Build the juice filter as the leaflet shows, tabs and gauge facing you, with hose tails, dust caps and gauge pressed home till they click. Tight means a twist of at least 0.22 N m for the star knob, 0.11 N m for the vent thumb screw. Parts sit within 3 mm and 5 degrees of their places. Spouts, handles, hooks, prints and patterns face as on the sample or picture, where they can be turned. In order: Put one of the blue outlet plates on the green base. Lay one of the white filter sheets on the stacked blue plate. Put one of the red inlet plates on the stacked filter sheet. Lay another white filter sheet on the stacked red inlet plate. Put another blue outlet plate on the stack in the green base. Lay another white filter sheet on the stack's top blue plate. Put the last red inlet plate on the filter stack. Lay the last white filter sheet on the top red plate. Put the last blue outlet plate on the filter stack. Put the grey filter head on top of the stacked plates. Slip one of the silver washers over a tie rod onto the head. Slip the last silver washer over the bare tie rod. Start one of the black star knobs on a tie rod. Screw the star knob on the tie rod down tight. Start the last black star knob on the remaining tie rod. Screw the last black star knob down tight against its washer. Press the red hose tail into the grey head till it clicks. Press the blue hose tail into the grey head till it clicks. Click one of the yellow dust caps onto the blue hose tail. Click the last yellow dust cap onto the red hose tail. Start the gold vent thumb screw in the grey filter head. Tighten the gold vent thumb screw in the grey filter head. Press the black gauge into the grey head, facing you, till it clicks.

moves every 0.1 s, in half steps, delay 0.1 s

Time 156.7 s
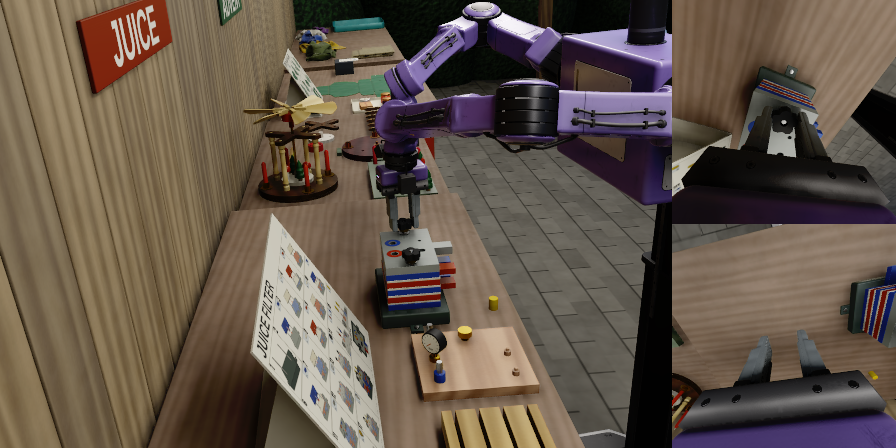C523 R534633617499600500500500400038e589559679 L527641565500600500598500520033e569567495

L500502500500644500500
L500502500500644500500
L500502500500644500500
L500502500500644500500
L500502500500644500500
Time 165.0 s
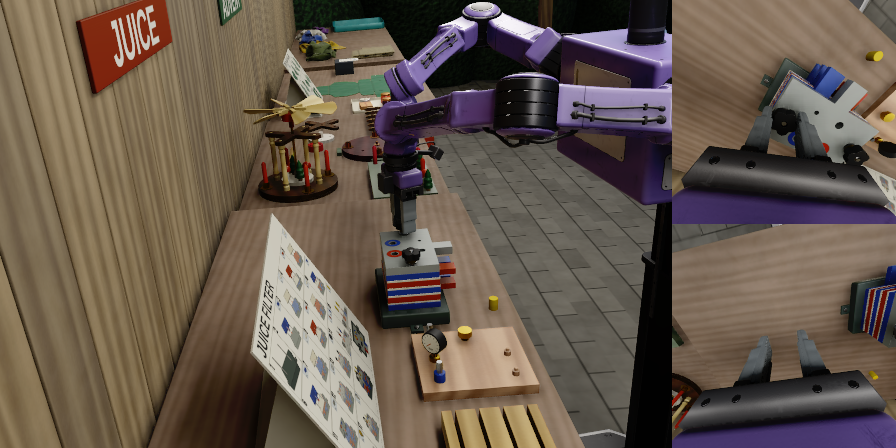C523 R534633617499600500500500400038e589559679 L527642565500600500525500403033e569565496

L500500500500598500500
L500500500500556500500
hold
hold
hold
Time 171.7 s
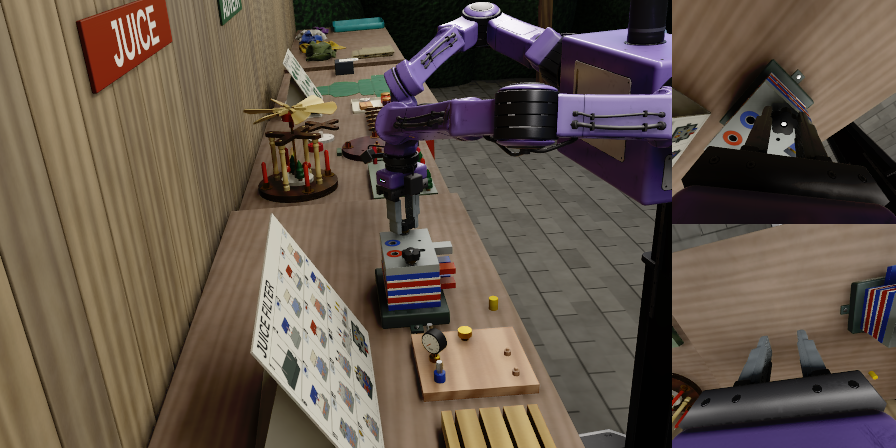C523 R534633617499600500500500400038e589559679 L527643565500600500588500548033e569568495

L500500500500644500500
L500500500500644500500
L500500500500644500500
L500500500500642500500
L500500500500642500500
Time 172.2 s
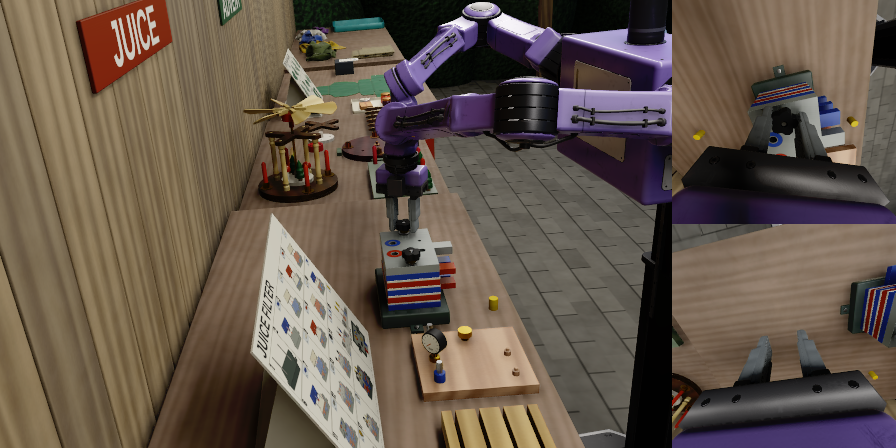C523 R534633617499600500500500400038e589559679 L527643565500600500587500451033e569567496

L500500500500644500500
L500500500500644500500
L500500500500644500500
L500500500500636500500
L500500500500600500500
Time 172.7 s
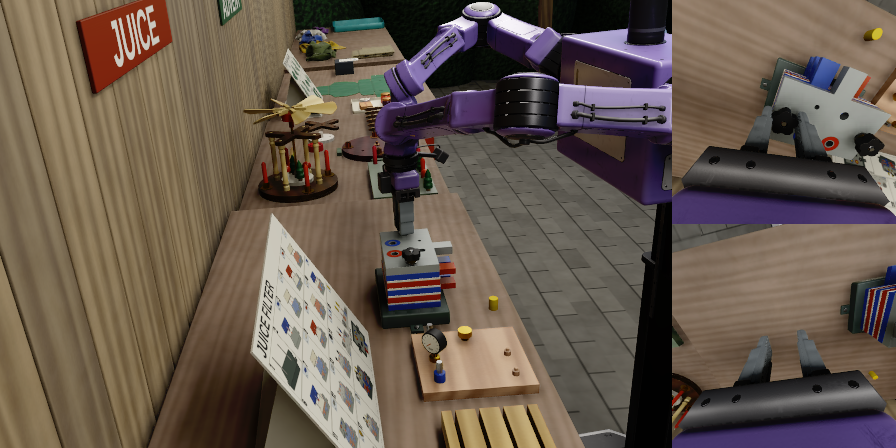C523 R534633617499600500500500400038e589559679 L527643565500600500515500401033e569565496

hold
hold
hold
hold
hold
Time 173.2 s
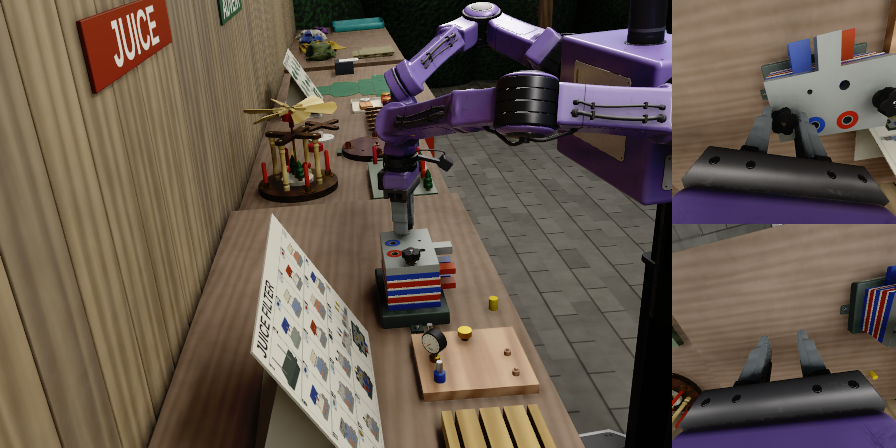C523 R534633617499600500500500400038e589559679 L527643565500600500463500407033e569565497

L500500500500500500511
hold
hold
hold
L502500498500476500500
L502500498500434500500
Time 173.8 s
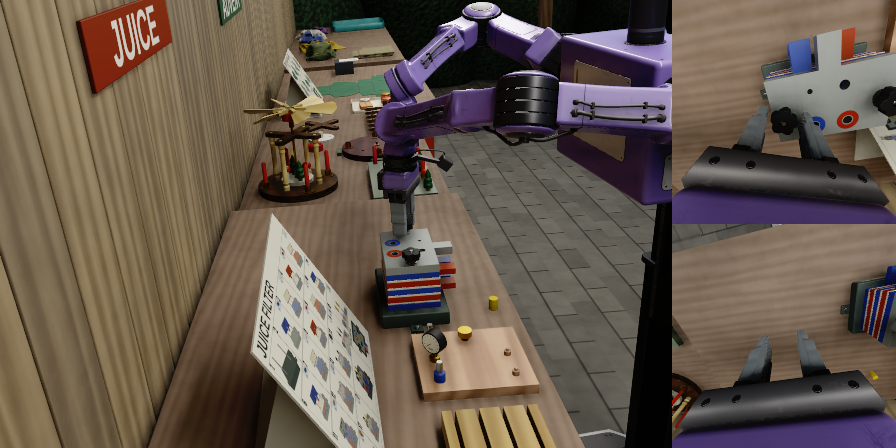C523 R534633617499600500500500400038e589559679 L527643565500600500462500407044e569565497

L500500500500394500500
L500500500500370500500
L500500500500360500500
L500498500500358500500
L500498500500356500500
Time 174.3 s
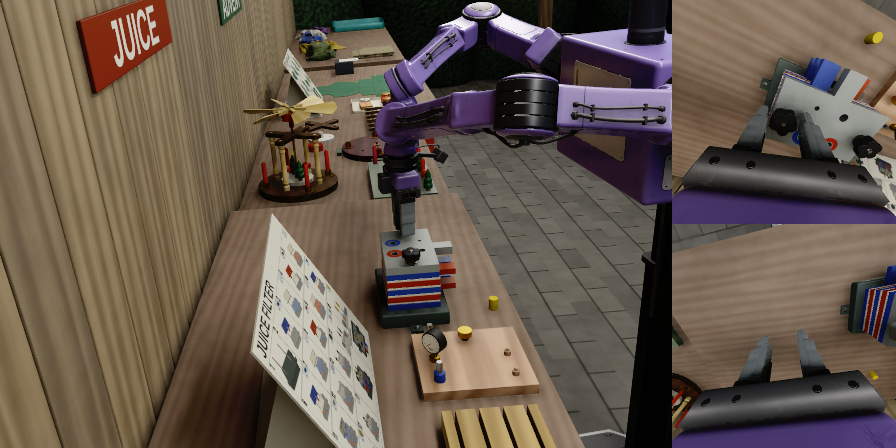C523 R534633617499600500500500400038e589559679 L527643565500600500528500404044e569566496

L500500500500356500500
L500500500500356500500
L500500500500356500500
L500500500500356500500
L500500500500356500500
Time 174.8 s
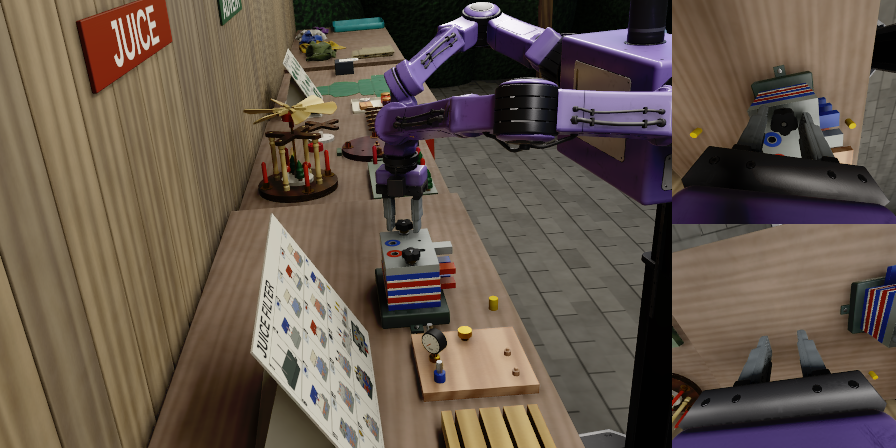C523 R534633617499600500500500400038e589559679 L527643565500600500593500463044e569567496

L500500498500356500500
L500500498500356500500
L500500500500356500500
L500500500500358500500
L500500500500358500500
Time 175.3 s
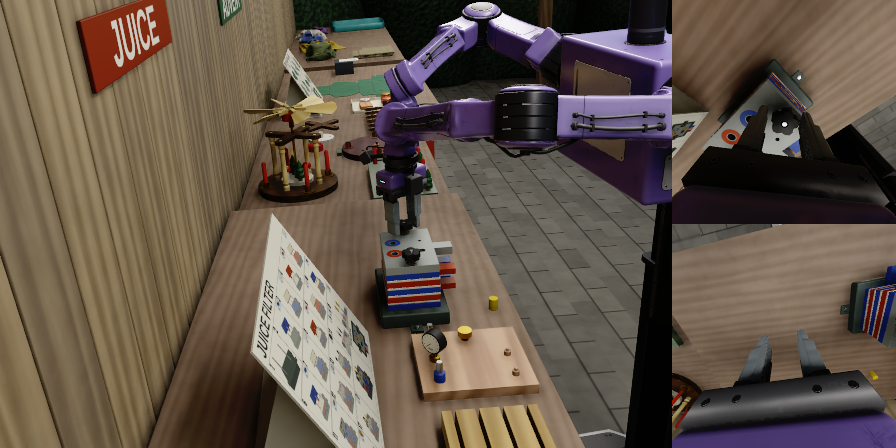C523 R534633617499600500500500400038e589559679 L527643565500600500574500567044e569569495

L500500500500358500500
L502500500500356500500
L500500500500356500500
L500500500498356500500
L500498500498356500500
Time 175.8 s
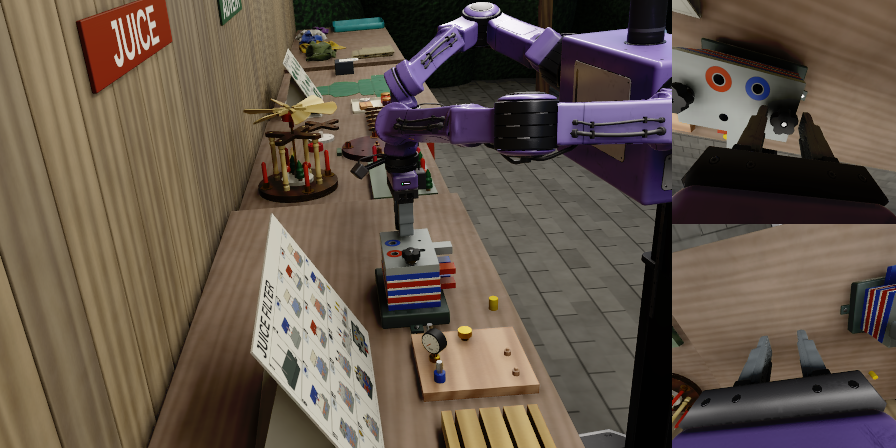C523 R534633617499600500500500400038e589559679 L527643565500600501483499599044e568572494

L502500500500356500500
L500500500500356500500
L500500498500356500500
L500500498500356500500
L500500498500356500500
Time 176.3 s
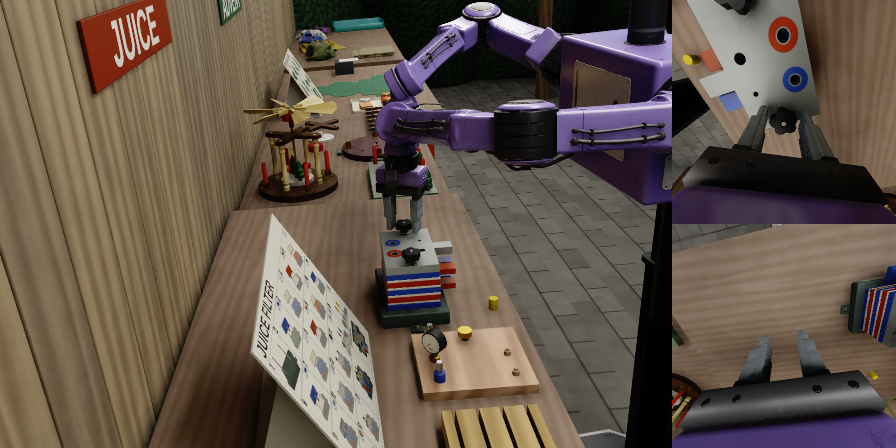C523 R534633617499600500500500400038e589559679 L527643565500600500407500538044e568575493

L500500500500358500500
L500500500500382500500
L500500500500424500500
hold
hold
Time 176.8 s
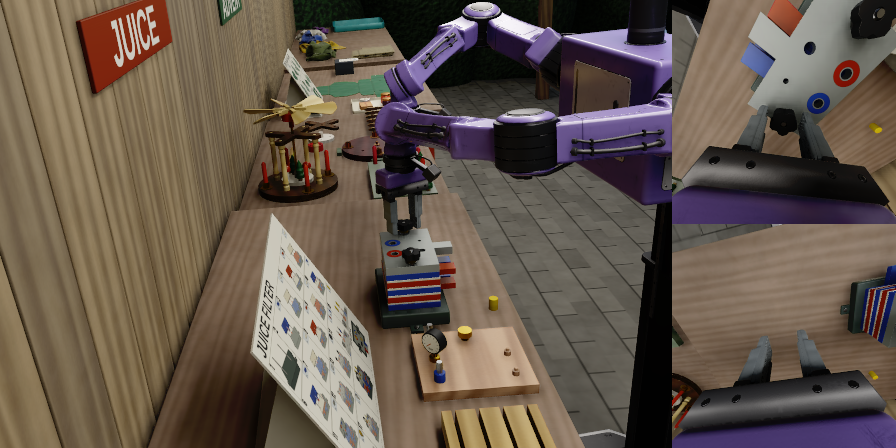C523 R534633617499600500500500400038e589559679 L527643565500600500412500452044e568578493

L502500500500496500460
L502500500500500500460
L502500500500500500460
L500500500500500500490
L500500500500500500490
L500500500500500500490
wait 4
L500500500500546500500
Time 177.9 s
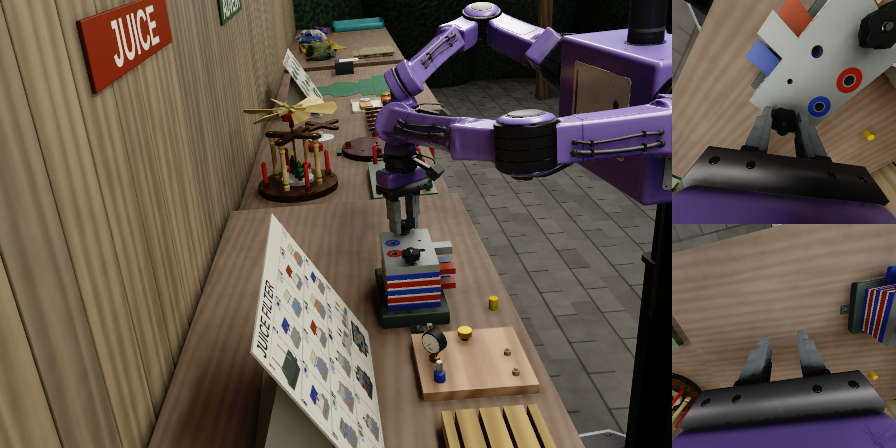C523 R534633617499600500500500400038e589559679 L527643565500600500415500447033e568579493

L500500500500590500500
L500500500500626500500
L500500500500638500500
L500500500500642500500
L500500500500644500500
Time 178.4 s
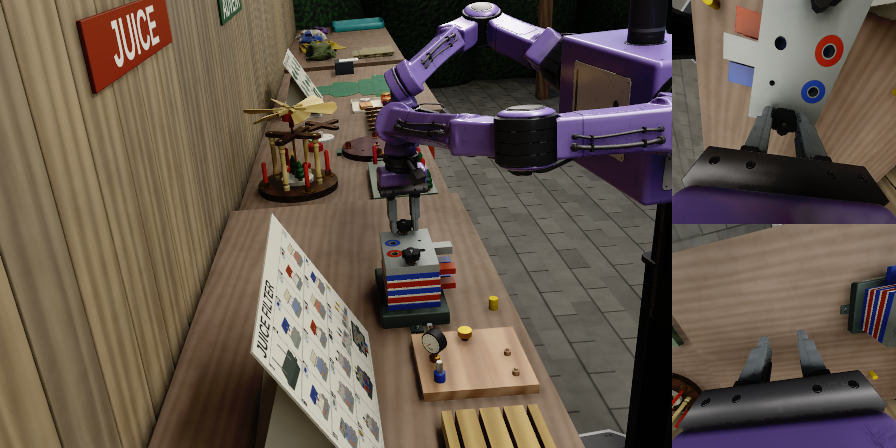C523 R534633617499600500500500400038e589559679 L527643565500600500400500502033e568576493

L500500500500644500500
L500500500500644500500
L500500500500644500500
L500500500500644500500
L500500500500644500500
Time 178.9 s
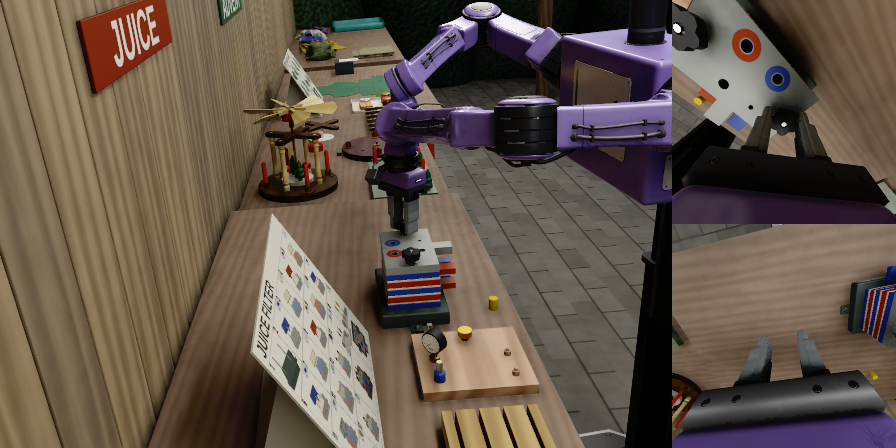C523 R534633617499600500500500400038e589559679 L527643565500600500448500586033e568573494

L500500500500642500500
L500500500500644500500
L500500500500644500500
L500500500500644500500
L500500500500644500500
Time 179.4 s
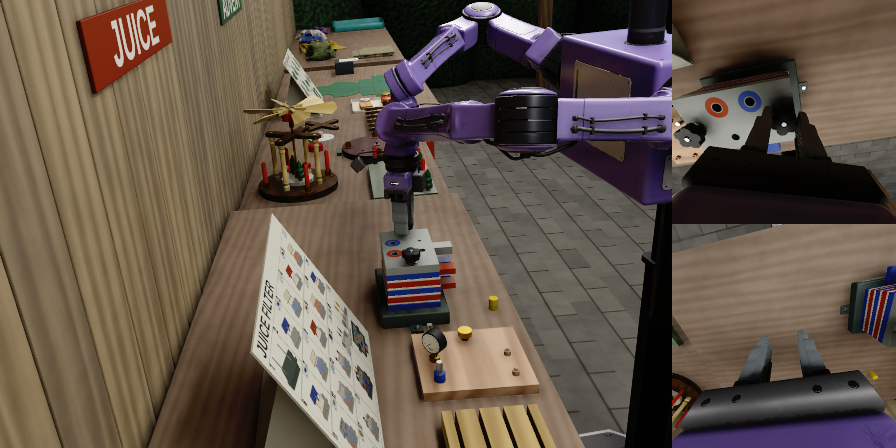C523 R534633617499600500500500400038e589559679 L527643565500600500536500593033e568570495

L500500500500644500500
L500500500500644500500
L500500500500644500500
L500500500500644500500
L500500500500644500500
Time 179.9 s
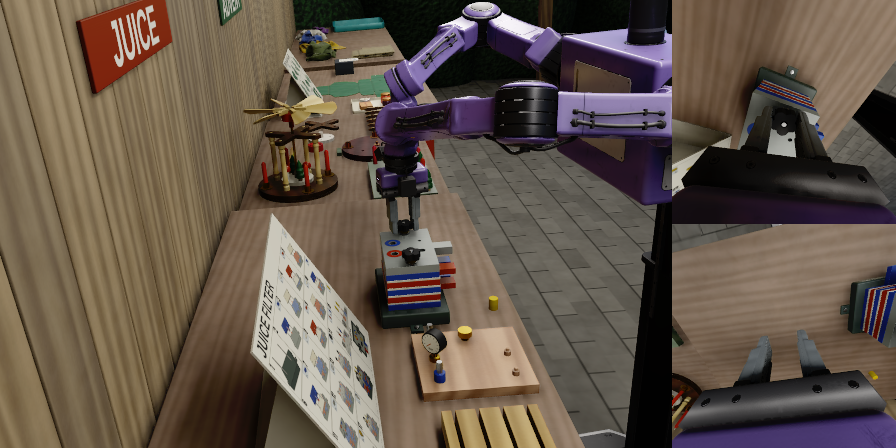C523 R534633617499600500500500400038e589559679 L527643565500600500600500509033e569568495

L500500500500644500500
L500500500500642500500
L500500500500642500500
L500500500500644500500
L500500500500644500500
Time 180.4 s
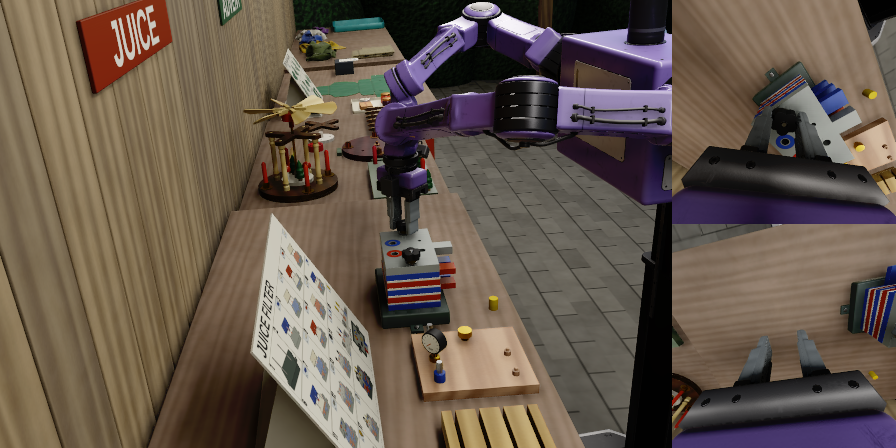C523 R534633617499600500500500400038e589559679 L527643565500600500561500421033e569566496

L500500500500644500500
L500500500500636500500
L500500500500600500500
hold
hold
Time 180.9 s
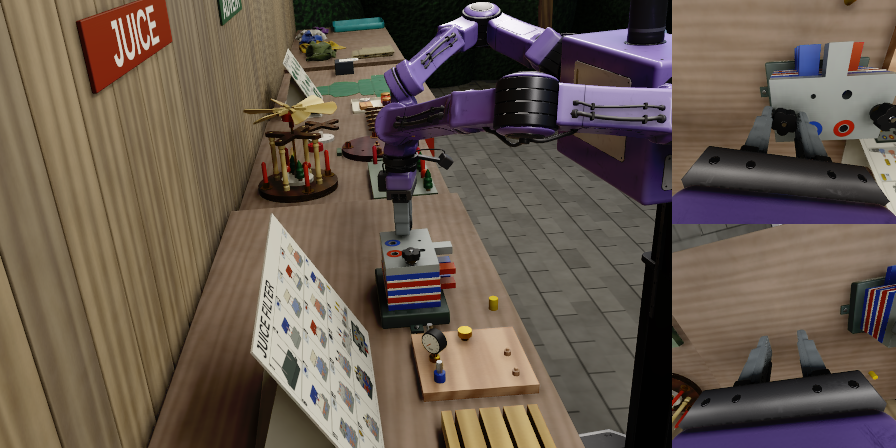C523 R534633617499600500500500400038e589559679 L527643565500600500471500404033e569565497

hold
hold
hold
L500500500500500500511
hold
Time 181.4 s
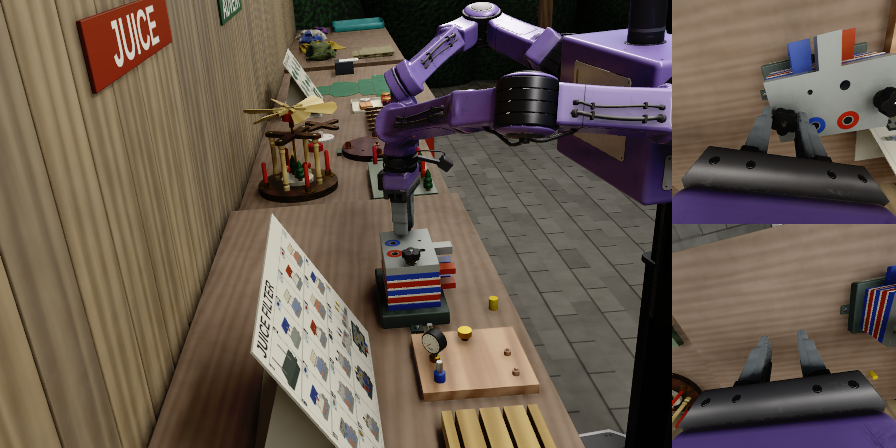C523 R534633617499600500500500400038e589559679 L527643565500600500462500407033e569565497

hold
hold
L502500498500476500500
L502500498500434500500
L500500498500394500500
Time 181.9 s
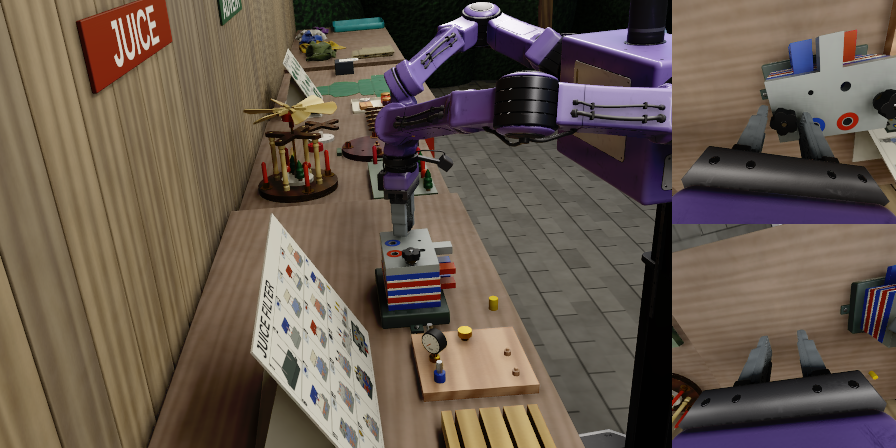C523 R534633617499600500500500400038e589559679 L527643565500600500468500405044e569565497

L500500500500370500500
L500500500500360500500
L500500500500356500500
L500500500500356500500
L500500500500356500500
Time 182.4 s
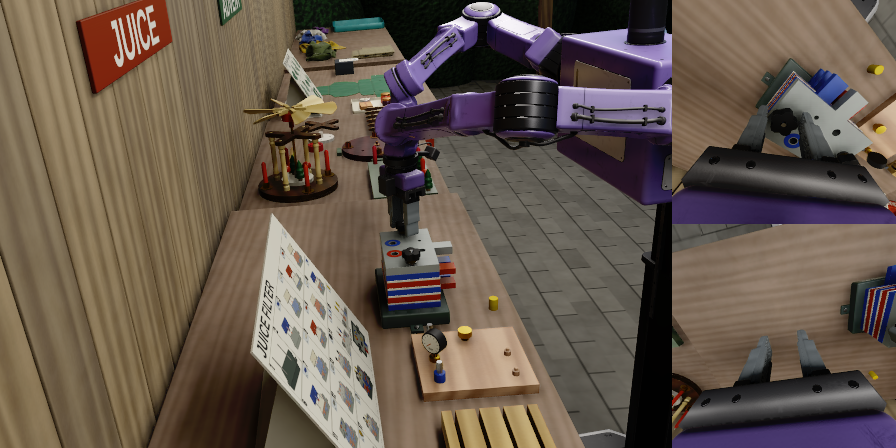C523 R534633617499600500500500400038e589559679 L527643565500600500556500417044e569566496

L500500500500356500500
L500500500500356500500
L500498500500356500500
L500498500500358500500
L500500500500358500500
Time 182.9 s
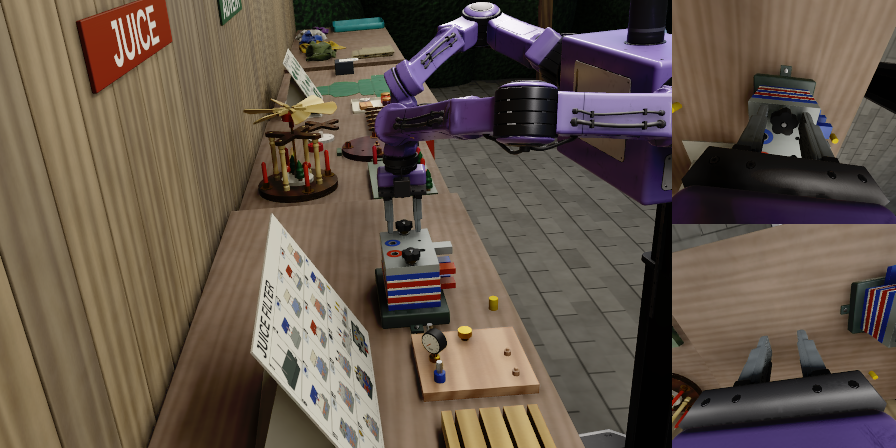C523 R534633617499600500500500400038e589559679 L527643565500600500600500503044e569568495

L500500500500356500500
L500500500500356500500
L500500500500356500500
L500500500500356500500
L500500498500356500500
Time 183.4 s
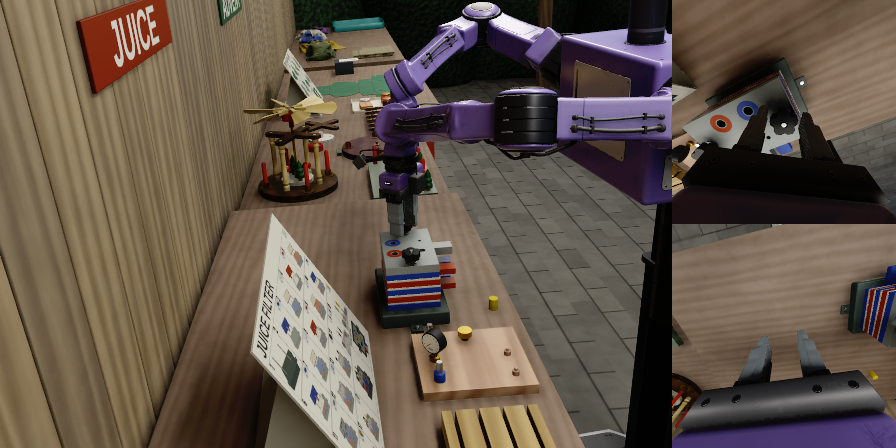C523 R534633617499600500500500400038e589559679 L527643565500600501559499581044e568570495

L502500500500356500500
L502500500500358500500
L500500500498358500500
L500500500498356500500e500508502
L500500500500356500500
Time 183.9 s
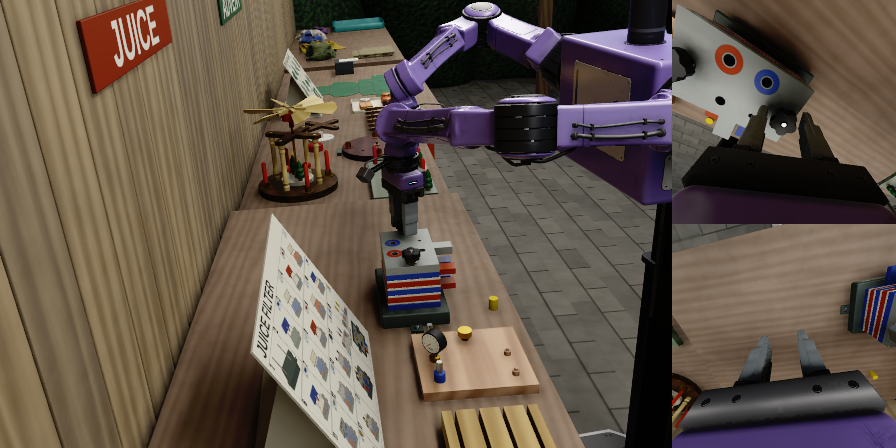C523 R534633617499600500500500400038e589559679 L527643565500600500454500589044e568572494

L500500500500356500500
L500500498500356500500
L500498498500356500500
L500500498500356500500
L500500500500358500500
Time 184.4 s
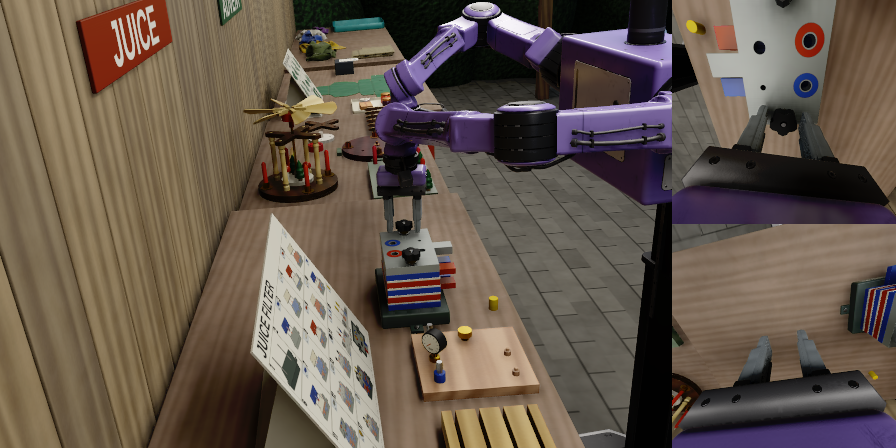C523 R534633617499600500500500400038e589559679 L527643565500600500400500508044e568575494

L500500500500380500500
L500500500500424500500
hold
L500500500500488500500
L502500500500498500460
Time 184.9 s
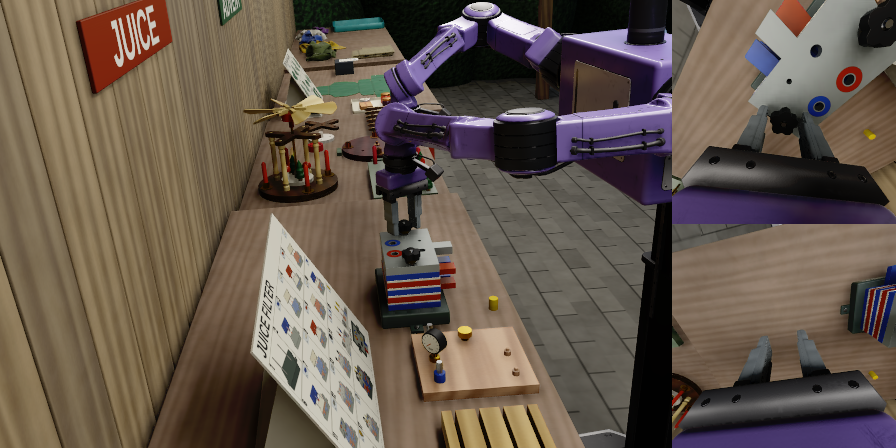C523 R534633617499600500500500400038e589559679 L527643565500600500415500448044e568578493

L502500500500500500460
L500500500500500500466
hold
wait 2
L500500500500544500500
L500500500500590500500
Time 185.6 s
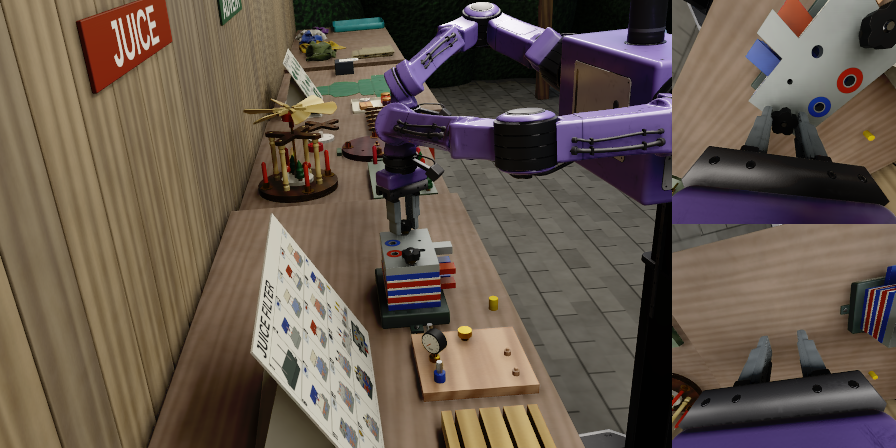C523 R534633617499600500500500400038e589559679 L527643565500600500415500447033e568578493

L500500500500624500500
L500500500500636500500
L500500500500640500500
L500500500500642500500
L500500500500642500500
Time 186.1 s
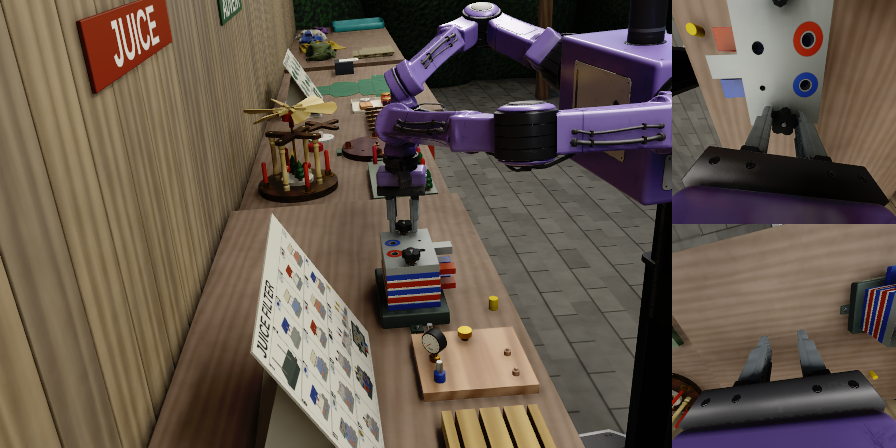C523 R534633617499600500500500400038e589559679 L527643565500600500405500530033e568575494

L500500500500642500500
L500500500500642500500
L500500500500642500500
L500500500500642500500
L500500500500642500500
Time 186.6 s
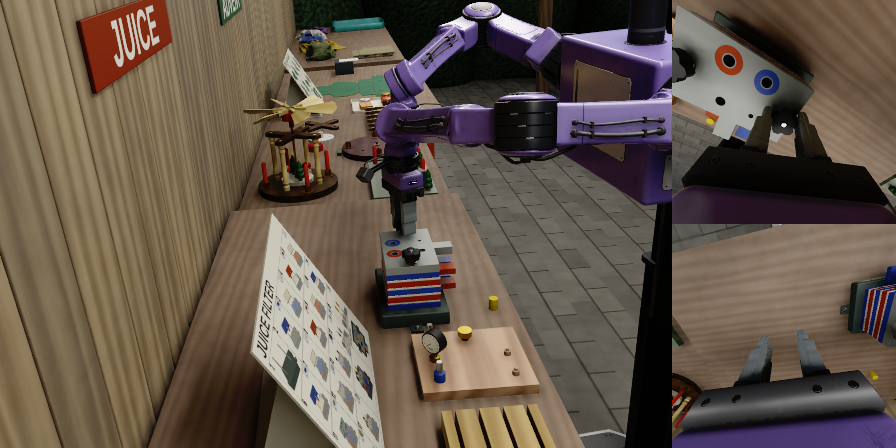C523 R534633617499600500500500400038e589559679 L527643565500600500474500597033e568572494

L500500500500642500500
L500500500500642500500
L500500500500642500500
L500500500500642500500
L500500500500642500500
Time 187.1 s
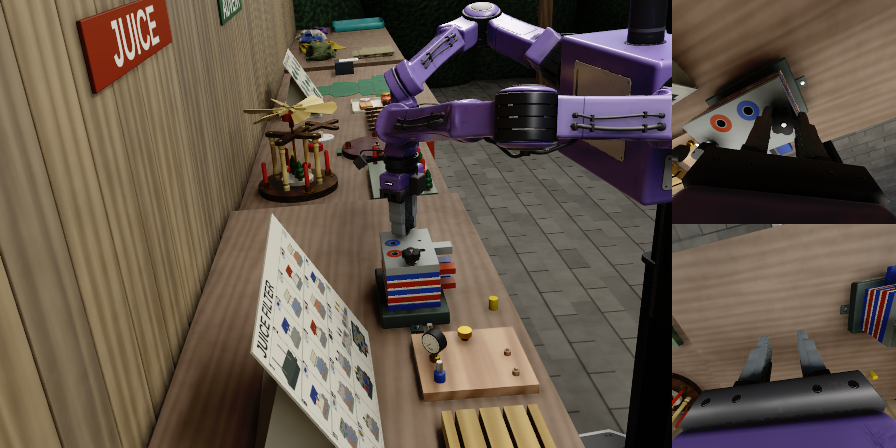C523 R534633617499600500500500400038e589559679 L527643565500600500567500574033e569569495

L500500500500642500500
L500500500500644498500
L500500500500644498500
L500500500500642500500
L500500500500642500500
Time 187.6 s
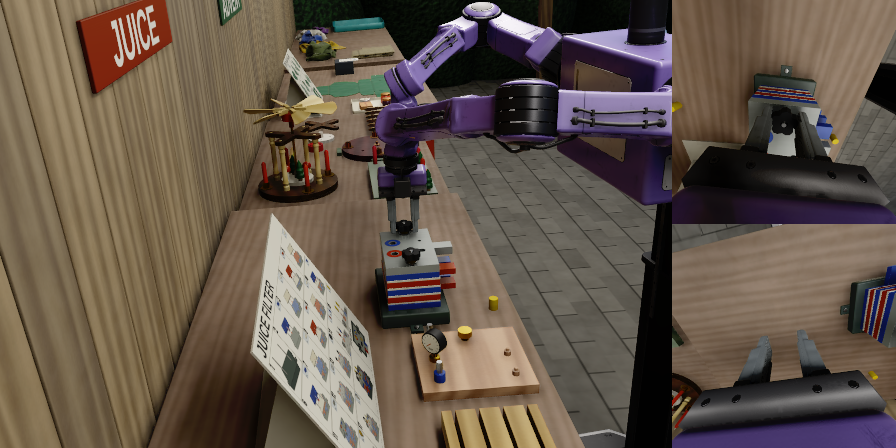C523 R534633617499600500500500400038e589559679 L527643565500600500600500493033e569567496

L500500500500642500500
L500500500500638500500
L500500500500620500500
L500500500500596500500
L500500500500562500500
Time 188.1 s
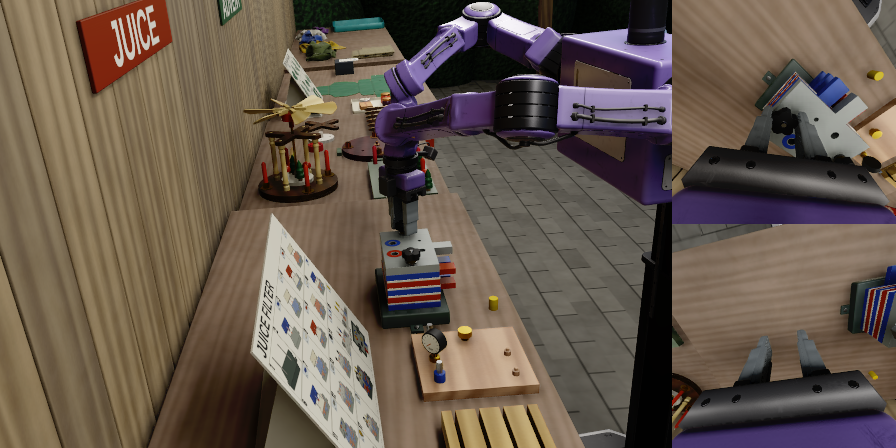C523 R534633617499600500500500400038e589559679 L527643565500600500552500415033e569566496

hold
hold
hold
hold
hold
L500500500500504500511
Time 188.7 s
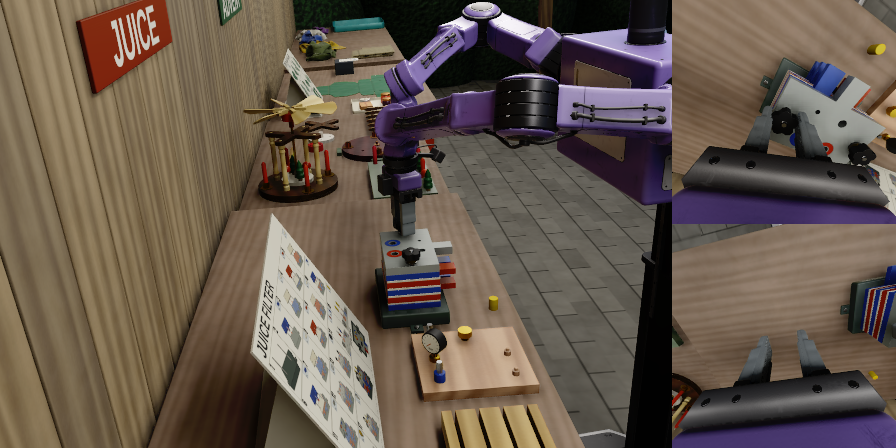C523 R534633617499600500500500400038e589559679 L527643565500600500529500404033e569566496

hold
hold
hold
L502492498
L502476498
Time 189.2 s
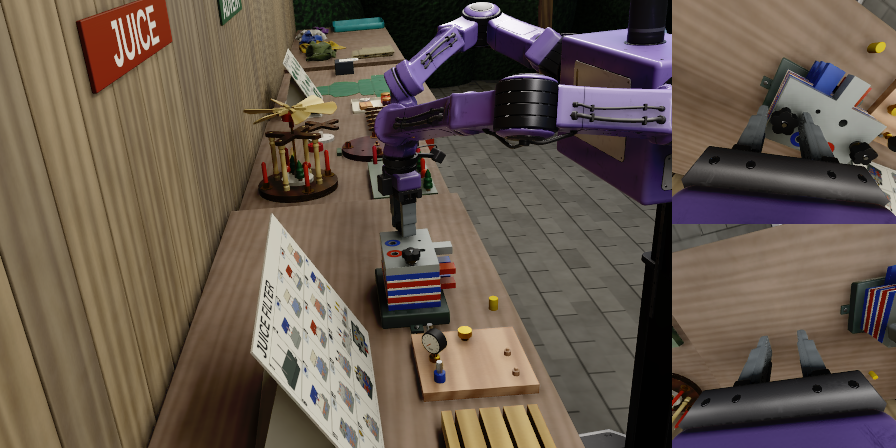C523 R534633617499600500500500400038e589559679 L527643565500600500527500404044e569566496

L500460494500498500500
L501450484500496500500
L504448458500492500497
L505452424500484500500
L509462392500478500500
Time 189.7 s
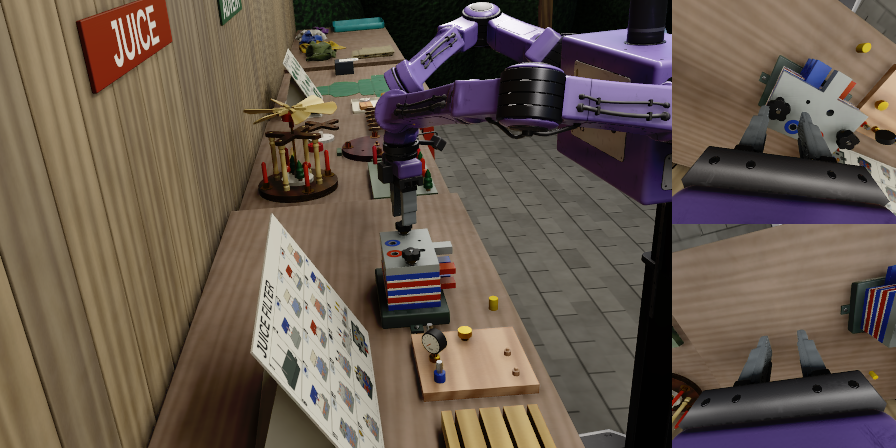C523 R534633618499600499500499400038e589559679 L527635562500600500529500404041e570562493

L509470370500474498500
L512480358498472498496
L512492354498472498500
L512512358498470500500
L510538364500470500500
